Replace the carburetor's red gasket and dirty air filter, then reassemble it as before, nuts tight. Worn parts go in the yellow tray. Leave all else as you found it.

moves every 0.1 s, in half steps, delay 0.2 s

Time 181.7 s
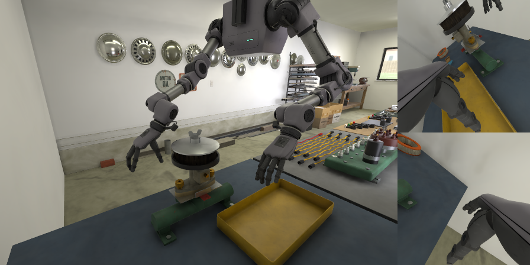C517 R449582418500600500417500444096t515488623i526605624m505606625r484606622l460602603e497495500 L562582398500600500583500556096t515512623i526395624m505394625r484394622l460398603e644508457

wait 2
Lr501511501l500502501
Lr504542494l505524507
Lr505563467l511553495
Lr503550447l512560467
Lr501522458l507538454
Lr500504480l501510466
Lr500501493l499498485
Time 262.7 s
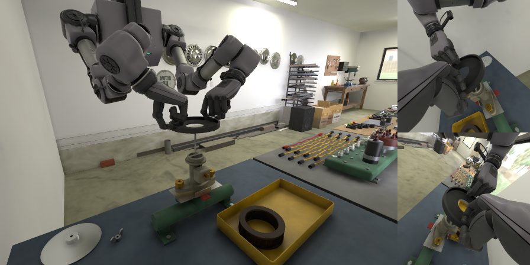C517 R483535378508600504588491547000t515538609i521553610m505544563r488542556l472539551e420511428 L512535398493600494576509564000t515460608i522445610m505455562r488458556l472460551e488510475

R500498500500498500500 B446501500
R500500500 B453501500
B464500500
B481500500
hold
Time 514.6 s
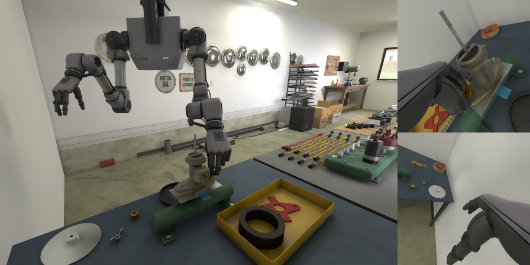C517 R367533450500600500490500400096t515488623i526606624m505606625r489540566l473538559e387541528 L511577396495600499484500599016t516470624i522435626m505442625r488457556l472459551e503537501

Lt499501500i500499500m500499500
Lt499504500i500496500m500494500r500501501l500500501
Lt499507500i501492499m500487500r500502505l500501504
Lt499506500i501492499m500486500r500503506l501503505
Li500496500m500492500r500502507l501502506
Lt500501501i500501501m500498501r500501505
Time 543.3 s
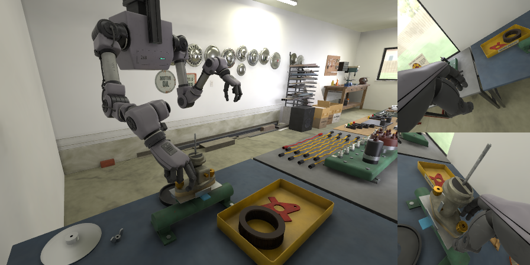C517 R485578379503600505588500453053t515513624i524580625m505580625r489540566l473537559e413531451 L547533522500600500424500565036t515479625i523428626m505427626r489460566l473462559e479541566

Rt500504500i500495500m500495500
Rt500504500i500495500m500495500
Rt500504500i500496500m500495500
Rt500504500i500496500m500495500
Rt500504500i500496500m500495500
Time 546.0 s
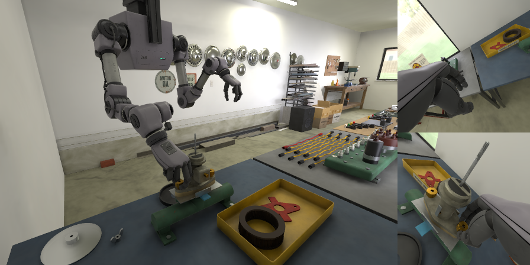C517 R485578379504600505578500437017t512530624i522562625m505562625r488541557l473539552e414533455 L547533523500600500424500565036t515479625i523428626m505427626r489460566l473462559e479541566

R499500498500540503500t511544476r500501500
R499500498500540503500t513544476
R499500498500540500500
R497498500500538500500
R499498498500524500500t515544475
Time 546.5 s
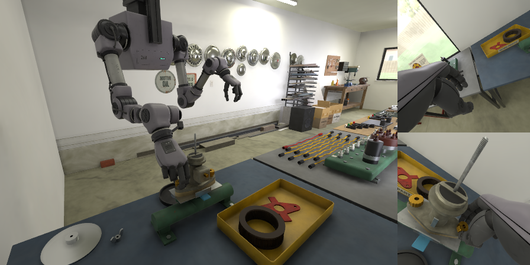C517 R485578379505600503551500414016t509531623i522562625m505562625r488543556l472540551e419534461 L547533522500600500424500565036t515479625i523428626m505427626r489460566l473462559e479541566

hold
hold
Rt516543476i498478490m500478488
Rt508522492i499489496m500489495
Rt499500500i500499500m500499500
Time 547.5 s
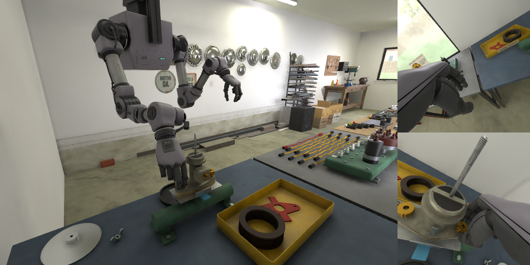C517 R485578379506600502535500406020t509528624i522563625m505563626r488543556l472540551e421534463 L547533522500600500424500565036t515479625i523428626m505427626r489460566l473462559e479541566

Rt504492501i501510500m500509500r500499505l500499504
Rt504493501l501498505
Rt504497501i500504500r500499505l501498506
Rr500499505
Ri500499500r500499504l500500503
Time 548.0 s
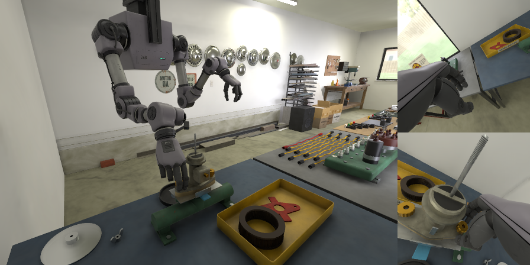C517 R485578379506600502535500406037t513521624i523573625m505572626r488542560l473538555e421534463 L547533522500600500424500565036t515479625i523428626m505427626r489460566l473462559e479541566

R500490500r500499503
R500474500r500499502
R498458501
R495448504498498501500
R482444518498492501500
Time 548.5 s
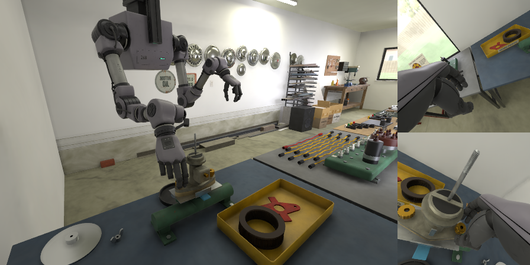C517 R485574379506600502535500406037t514521624i523573625m505572626r489540566l473538559e421534463 L547533522500600500424500565036t515479625i523428626m505427626r489460566l473462559e479541566

R463440537500484503500
R449438554500478503500
R444440561500476503500
R444442567500478503500
R443440572500478503500
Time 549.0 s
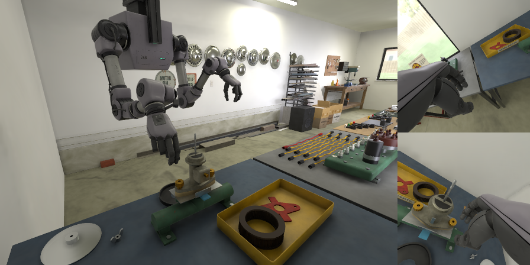C517 R476558388504600501546499411037t514521624i523572625m505572626r489540566l473538559e415537466 L547533522500600500424500565036t515479625i523428626m505427626r489460566l473462559e479541566

R447442577500476503500
R452442576500476503500
R459442578500474503500
R467444576501470504500
R480454562501474504500
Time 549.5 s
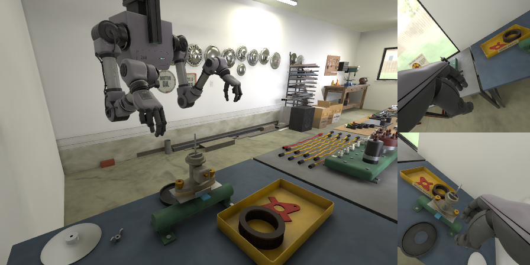C517 R462543407502600500563499423037t514521624i523572625m505572626r489540566l473538559e403540475 L547533522500600500424500565036t515479625i523428626m505427626r489460566l473462559e479541566

R491466545501482502500
R498482528501490502500
hold
hold
hold
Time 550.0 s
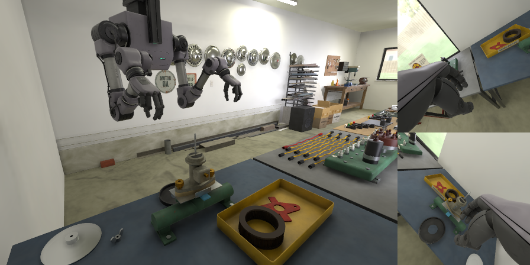C517 R458533420500600500576500435037t514521624i523572625m505572626r489540566l473538559e406541481 L547533522500600500424500565036t515479625i523428626m505427626r489460566l473462559e479541566

R500500500 B499499498
B494493488
R500500500500498500500 B485483471
B476472454
R493500498500500500500 B470465442
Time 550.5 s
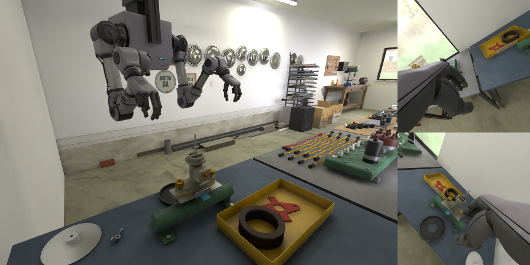C517 R454533419500600500574500433037t514521624i523572625m505572626r489540566l473538559e404541481 L545533519500600500425500567036t515479625i523428626m505427626r489460566l473462559e478541565

B467463437
B469467443
B475472453
B484482469
hold
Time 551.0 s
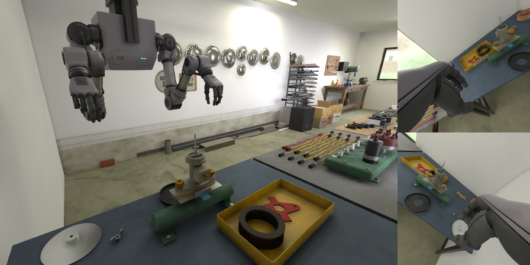C517 R405533413500600500559500419037t514521624i523572625m505572626r489540566l473538559e370541484 L514533493500600500441500580036t515479625i523428626m505427626r489460566l473462559e460541552

hold
hold
hold
hold
hold
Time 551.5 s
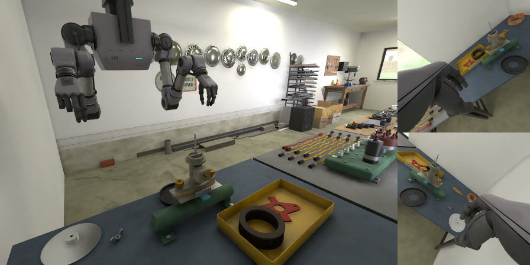C517 R397533414500600500556500417037t514521624i523572625m505572626r489540566l473538559e362541486 L509533490500600500443500582036t515479625i523428626m505427626r489460566l473462559e454541549

hold
R500504500 L500504500
R500516500e500516500 L500516500e500516500
R500530500e501532498 L500530500e501532498
R500542500e500542500 L500542500e501542498
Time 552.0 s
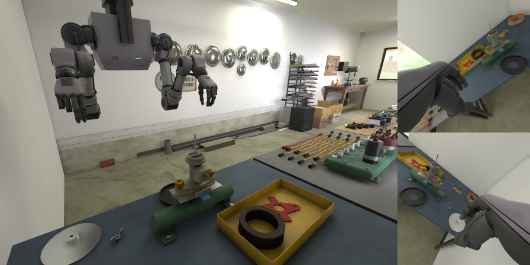C517 R397534414500600500556500417037t514521624i523572625m505572626r489540566l473538559e362541486 L509534490500600500443500583036t515479625i523428626m505427626r489460566l473462559e454541549

R500548500e497542505 L500548500e497542505
R500550500e496542507 L500550500e496542507
R500546500e498542503 L500546500e498542503
R500540500e500540500 L500540500e500540500
R500540500e500542500 L500540500e500542500
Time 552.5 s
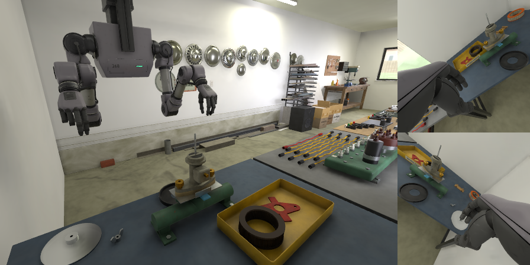C517 R397546414500600500556500417037t514521624i523572625m505572626r489540566l473538559e361551487 L509546490500600500444500583036t515479625i523428626m505427626r489460566l473462559e454551550

R499540502e500542500 L499540502e500542500
R500540500e501542498 L500540500e501542498
R500542500e500542500 L500542500e500542500
R500542500e500542500 L500542500e500542500
R500544500e500544500 L500544500e500544500
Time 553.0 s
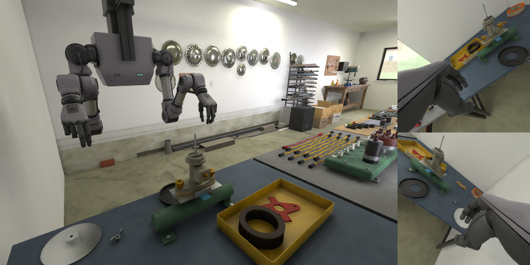C517 R397557414500600500556500417037t514521624i523572625m505572626r489540566l473538559e361562487 L509557490500600500444500583036t515479625i523428626m505427626r489460566l473462559e454562550

R500540500e501542498 L500540500e501542498
R500536500e503542495 L500538500e503542495
R500526500e507538490 L500526500e507538490
L500512500
R501502498
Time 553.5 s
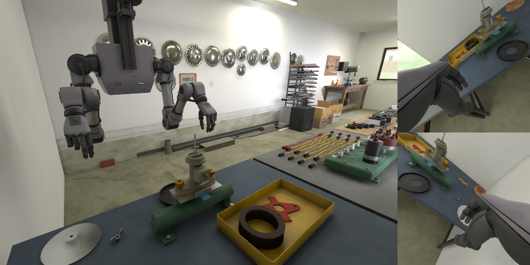C517 R397568414500600500556500417037t514521624i523572625m505572626r489540566l473538559e361573487 L509568490500600500443500583036t515479625i523428626m505427626r489460566l473462559e454573550

hold
hold
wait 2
Lt500503501i501496501m500503498
Lt499512502i501486502m500517488
Lt499523500i502475500m500525472
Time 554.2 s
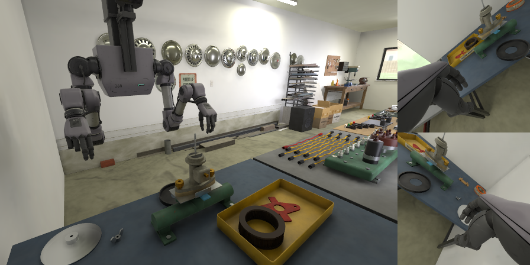C517 R397568414500600500556500417037t514521624i523572625m505572626r489540566l473538559e362576486 L509568490500600500443500583036t515479625i523428626m505427626r489460566l473462559e454576549

Lt500527498i502474498m500524457
Lt501521497i502482497m500512463
hold
hold
Lm500500498
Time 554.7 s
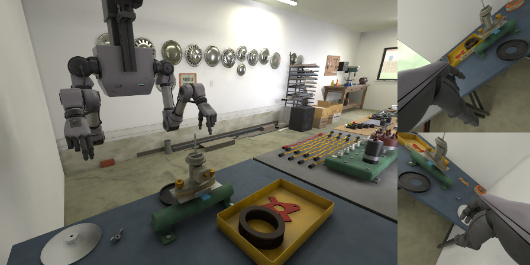C517 R397568414500600500556500417037t514521624i523572625m505572626r489540566l473538559e362576486 L509568490500600500443500583066t515508624i526397625m505457582r489460566l473462559e454576549

hold
Ri500501500
Rt501494501i501508502m500493497
Rt501482501i502520502m500478480
Rt500472499i502525500m500472460
Rt500474498i502523498m500480459
Rm500495472
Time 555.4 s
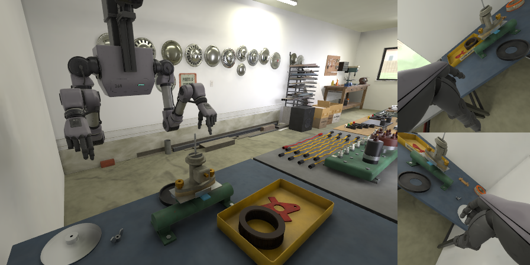C517 R397568414500600500556500417043t515514625i524582627m505562619r489540566l473538559e362576486 L509568490500600500443500583070t515512623i526397625m505457574r489460566l473462559e454576549

Rm500500488
Rm500500495
Rt500499500
hold
Rm500500499
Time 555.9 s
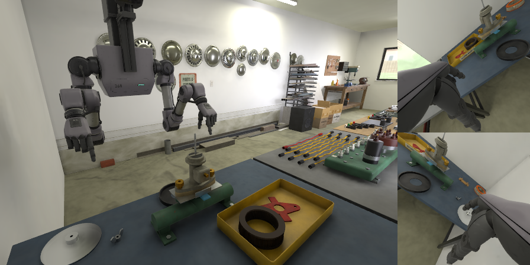C517 R397569414500600500556500417071t515488623i526605625m505543575r489540566l473538559e362576486 L509568490500600500443500583070t515512623i526397625m505457574r489460566l473462559e454576549

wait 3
R503500499t500502501i500499501 L499500497t500496501i500499500
R512506496500494500500t500505501i499492501 L498506484500504500500t500493501i500503500
R526510491500488500500t500508501i499489501 L499512470500510500500t499490501i499507500
R534514489499478497500t500510500i499488500 L499516463497522501500t499489500i499509500
R540516491499468497500t500510500i499490496 L498518457497532501500t500490497i499510500
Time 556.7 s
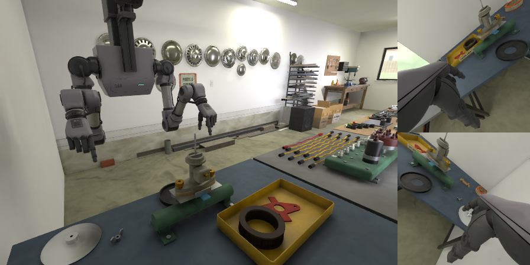C517 R399569413500600500559500419065t515492624i525599626m505543574r489540566l473538559e363576486 L508569488500600500445500584063t515506624i525400626m505457574r489460566l473462559e454576548

R543518490499462497500t500510495i499490491 L496518456497538501500t500489491i499510495
R547518488499462497500t500511491i499490488 L493520449497538501500t500490487i499510490
R552522487499462497500t500511486i499491488 L491524446497538501500t500490487i499510486
R556524489498462496500t500510488i499491492 L490524443496538499500t500490492i499509489
R560524490499462497500t500510493i499491497 L488526439496538499500t500490496i499509494
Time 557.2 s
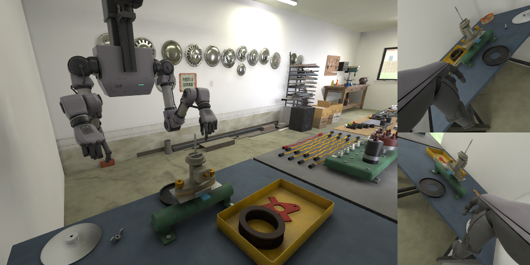C517 R410574410502600500580499440038t515509618i524580615m505543574r489540566l473538559e364575482 L507574475499600499473501596036t515488614i524418618m505457574r489460566l473462559e457575545

R563524489499464497500t500510497i499493499 L488526436497536501500t500490499i499509498
R566528489501464496500i499495500 L487528433497536501500t500495500i499505500
R570530489501462496500t500504500i499495500 L486530432496538502500i499505500
R572530491499462497500 L483530433496538502500i499504500
R573530492498464496500 L483530433496536499500
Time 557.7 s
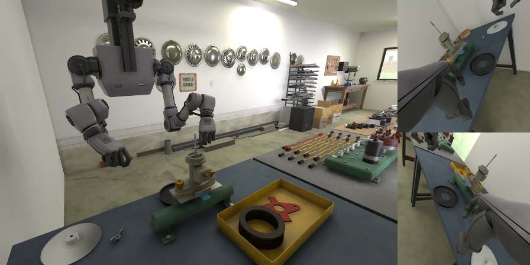C517 R427581407504600501596497472018t515524608i523569610m505543574r489540566l473538559e372572476 L504582458498600497508503600017t515475609i523430610m505457574r489460566l473462559e459572535

R572532493498464496500t500501500 L481530432496536499500t500498500
R571534492499462497500t500502500 L480532433497538501500t501500499i500502499
R568530493499464497500t500502500 L482528437497538501500t501494498i499508497m500500498r500500498l500500499
R567530494499464497500t500501499i500497499r500500499 L481530439496538499500t500499500i500501500m500499500r500500501l500501500
R563530497498464496500t500500499i500500499r500501500 L482528444496536499500t500497499i500502499m500500499r500501500
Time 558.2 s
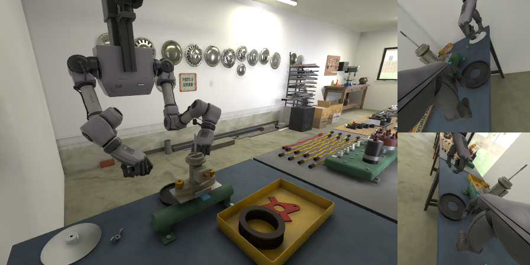C517 R446590405506600502600494506014t516526609i523566610m505543574r489540566l473538559e385567469 L499590441496600496541506591013t516474608i523435609m505457574r489460566l473462559e462567521

R554528498498464496500t500501500i500501500r500500501 L485526451497536501500t499501501i500496502m500500501r500500501l500500501
R546528497499464497500r500500501 L488524458497536501500i500497501
R539526495499466497500 L489524466497534501500t500502501
R528530497499474497500 L490530476497526501500t500501500
R516534501499486497500 L493534486498514499500
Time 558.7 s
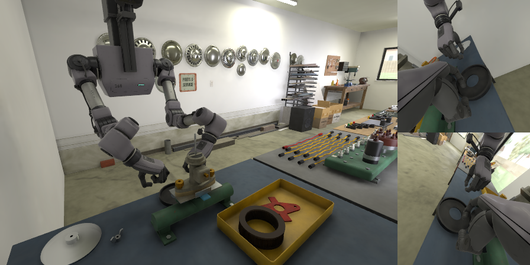C517 R461598404507600504592492539012t516527608i523566609m505543574r489540567l473538559e395557460 L495597427494600495569508572011t515472608i523435610m505456574r489460566l473462560e467557508

R505532503500496500500 L496532495500506500500
R499526502 L498526499
R501512498 L502512501
hold
hold
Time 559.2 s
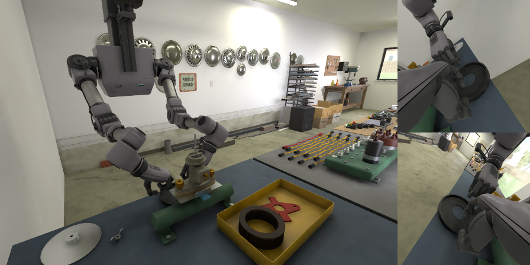C517 R464605404507600504588492547012t516528608i523566609m505543574r489540567l473538559e399552455 L493605424493600495576509564012t515473608i523435610m505456574r489460566l473462560e470552503

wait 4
L501500498
hold
L502500501
hold
hold
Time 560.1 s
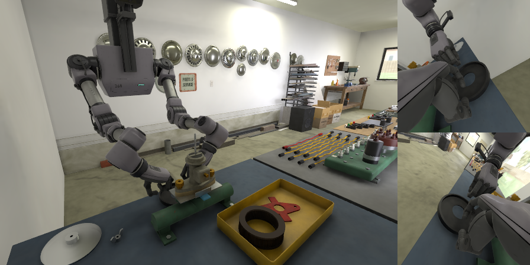C517 R464605404507600504588492547012t516528608i523566609m505543574r489540567l473538559e399552455 L494605424493600495576509564012t515473608i523435610m505456574r489460566l473462560e470552503

R500512500 L500512500
R499524502 L499524502
R499532502 L498534503
R499536502 L499538502
R500532500 L500534500
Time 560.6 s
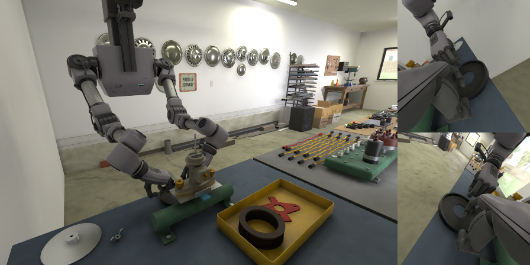C517 R464608404507600504588492547012t516528608i523566609m505543574r489540567l473538559e398552455 L494608425493600495576509564012t515473608i523435610m505456574r489460566l473462560e471552504

R498526499 L500524500
R498514499 L499514502
hold
R500500500
hold
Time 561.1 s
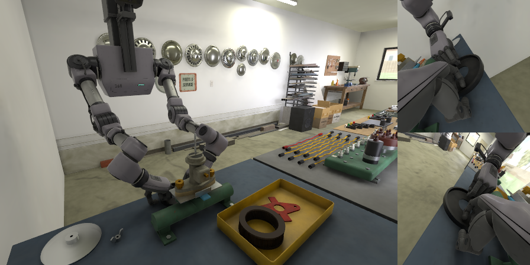C517 R464615404507600504588492547012t516528608i523566609m505543574r489540567l473538559e399551453 L494615425493600495576509564012t515473608i523435610m505456574r489460566l473462560e472551503

Rt500502500i500498500 Lt500498500i500502500
Rt500505500i500495500 L498500499t500494500i499505500
Lt500495500
Ri500495500 Li499505500
Rt500502500i500495500 Li499505500
Ri500495500 Lt500499500i499505500
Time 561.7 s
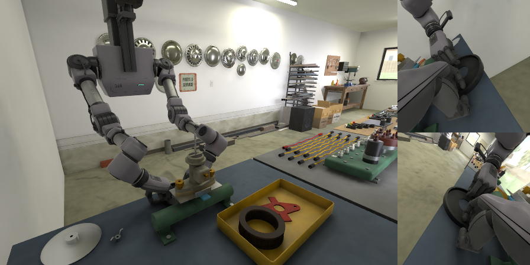C517 R464615404507600504588492547006t516532608i522561609m505543574r489540567l473538559e399551453 L493615425493600495576509564005t515468608i522439610m505456574r489460566l473462560e471551503

Rt500502500i500495500 Lt500498500i499505500
Rt500503500i500495500 Lt500496500i500501500
Rt500504500i500499500 Lt500496500i500499500
Rt500504500i500501500 L502502501t500496500
Rt500504500 Lt500496500
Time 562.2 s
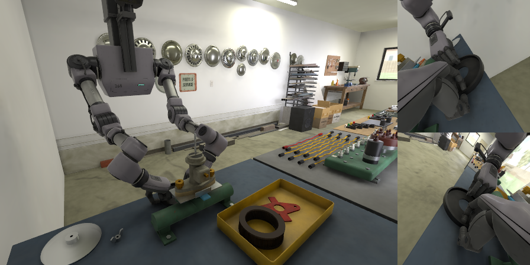C517 R464615404507600504588491547000t516535608i522555610m505543574r489540567l473538559e399551454 L493615425493600495576509564000t515465608i522444610m505456574r489460566l473462560e471551503

Rt500504498i499493497r500500499 Lt500496500
Rt502513492i499483489m500500497r500500497l500500498 Lt500501500i500501500
Rt503518488i498479485 Lt502491494i499511494m500500498r500500499l500500498
Rt504520487i499480484m500500497r500500497l500500497 Lt503481487i498520486m500500497r500500497
Rt504522485i498478482m500500497r500500497 Lt505475482i498525480m500500497l500500497
Rt505524483i498476479m500500497r500500497l500500498 Lm500500497r500500497
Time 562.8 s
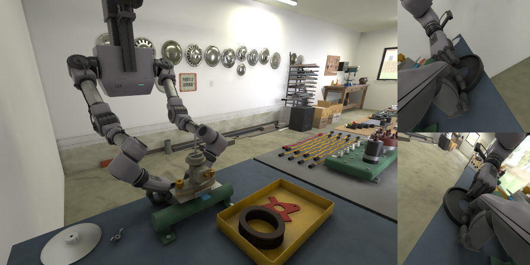C517 R464615404507600504588491547000t515538608i522554610m505543572r489540564l473538558e399551454 L493615425493600495576509564000t516461608i522444610m505456574r489460566l473462559e471551503

Rt505525482i498475478m500500497r500500497l500500498 Lt505474481i498525479m500500497r500500497l500500498
Rm500500497r500500497l500500498 L502500501498500499500m500500497l500500498
Rm500500497l500501498 Lm500500497r500500497l500500498
Rm500500497r500501497l500501498
R500498500 L500498500m500500497r500499497l500499498
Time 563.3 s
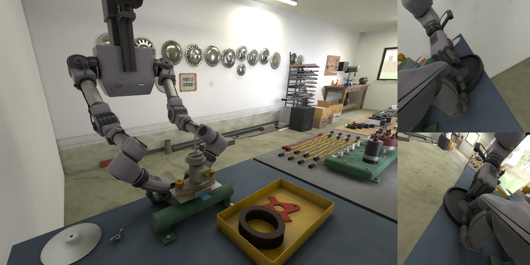C517 R464615404507600504588491546000t515538608i522554610m505543567r489540560l473538554e398551454 L493615425493600494576509565000t515460608i522444610m505456569r489460561l473462556e471552503

R500486500m500501498l500501498 L500486500
R500470500r500501499 L500470500t506475481m500500497r500499498l500499498
R498452503 L498452503
R494444508 L493444510
R490438515 L490438515m500499499r500499499l500499499
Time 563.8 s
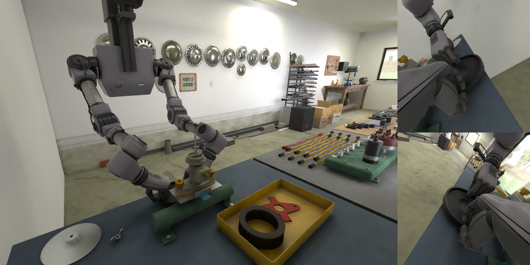C517 R464612405507600504588491546000t515538608i522555610m505544564r488541556l472540551e398552454 L493612425493600494575509565000t515460608i522444610m505456565r488459557l473461553e470552504

R489434517 L489434517
R492430512500498500500 L492430512
R497430505 L497430505
R500428500 L500428500
R503428495 L503428495
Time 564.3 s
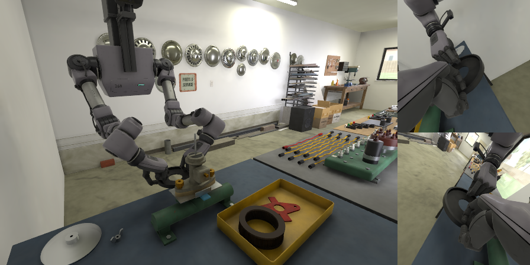C517 R462595408508600504588491546000t515538608i522555610m505544564r488542556l472540551e397556460 L491595428494600493575509565000t515460608i522444610m505455563r488458556l472460551e466556507

R508428488 L508428488502502501500
R511432483 L511432483
R511444483 L511444483
R509460487 L509460487
R504478493 L504478493
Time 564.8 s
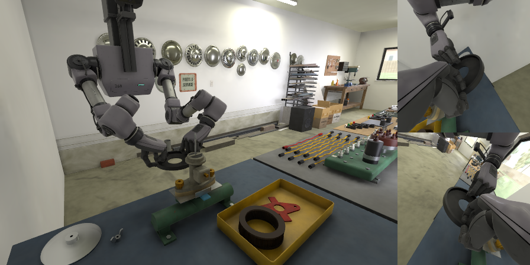C517 R463576406508600504588491546000t515538608i522554610m505544564r488542556l472540551e401551456 L492577426493600494575509565000t515460608i522444610m505455563r488458556l472460551e468552502

hold
hold
R499500502500496500500
R500500500
hold
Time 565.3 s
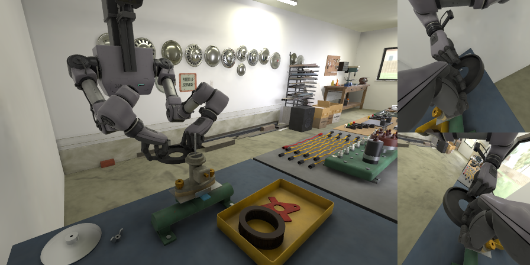C517 R464571404508600504588491547000t515538608i522554610m505544564r488542556l472540551e402548454 L493571425493600494575509565000t515460608i522444610m505455563r488458556l472460551e470549500

L500498500
R500492500e500494500 L500492500e501492498
R500480500e500480500 L500480500e501480498
R501466498e500466500 L501466498e500464500
R501454498e501456498 L501454498e501456498
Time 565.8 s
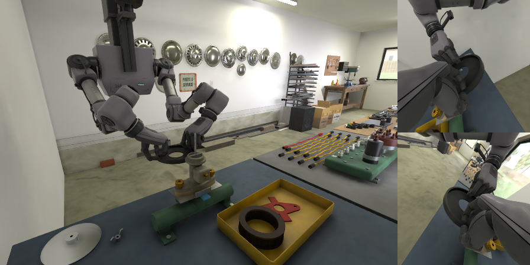C517 R464570404508600504588491547000t515538608i522555610m505544564r488542556l472540551e402547454 L493570425493600494575509565000t515460608i522444610m505455563r488458556l472460551e470547500

R500444500e502454497 L500444500e502452497
R500450500e501456498 L500450500500504500500t506475482i498526477r500499500e501456498
R500458500e500458500 L500458500e501458498
R500458500e500458500 L500458500e500458500
R500462500e500460500 L500460500e498460499
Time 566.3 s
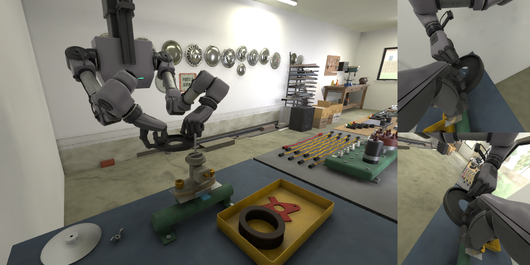C517 R464559404508600504588491547000t515538608i522554610m505544564r488542556l472540551e402537453 L493559425493600494576509565000t515460608i522444610m505455563r488457556l472460551e470538500

R500462500e500460500 L500462500e498460499
R500462500e500460500 L500462500e500460500
R501460498e500460500 L500460500e500460500
R501462498e500460500 L501462498e500460500
R500458500e500458500 L500460500e500458500
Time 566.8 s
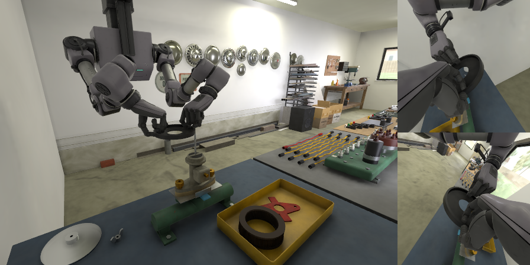C517 R464548404508600504588491547000t515538608i522554610m505544564r488542556l472540551e402527453 L493548425493600494576509564000t515460608i522444610m505455563r488457556l472460551e470527500

R500458500e500458500 L500458500e498458499
R500464500e499460502 L500462500e497460501
R500472500e498462503 L500472500e499462502
R500484500e498476503 L500486500e498476503
hold
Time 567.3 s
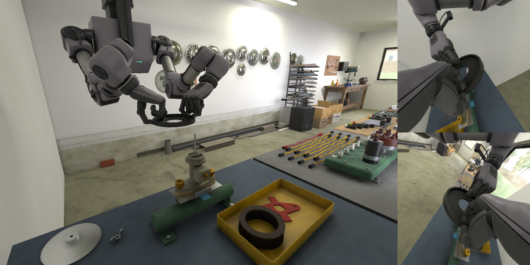C517 R464538404508600504588491547000t515538608i522554610m505544564r488542556l472540551e402516453 L493538425493600494576509564000t515460608i522444610m505455563r488457556l472460551e470517500

hold
hold
hold
hold
B506500500
B519500500
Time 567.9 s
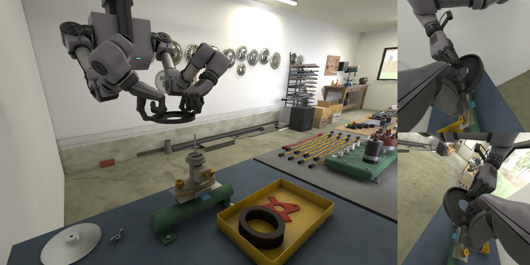C517 R464536404508600504588491547000t515538608i522554610m505544564r488542556l472540551e402513454 L493536425493600494576509564000t515460608i522444610m505455563r488457556l472460551e470514500

B534500500
B547500499
B555500499
L502496497 B554500499
R500500500 B549500500
